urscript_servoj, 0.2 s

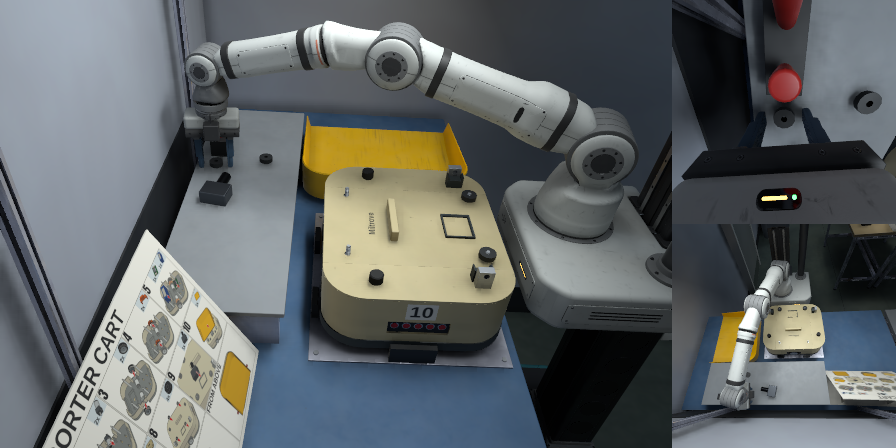R joints 13 68 38 -1 73 -110, 794 -168 101, 1 -1 -100, -99 -13 -1, 51. Torso joints 577. Base. Camera 554 857 769, -3 -78 -63, -100 -1 6
servoj([0.2221, 1.1934, 0.6709, -0.0089, 1.2683, -1.9190])
rq_move(136)
set_torso([0.577])
set_base([0.000, 0.000, 0.0000])

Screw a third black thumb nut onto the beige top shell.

servoj([0.2220, 1.1967, 0.6684, -0.0090, 1.2678, -1.9189])
rq_move(229)
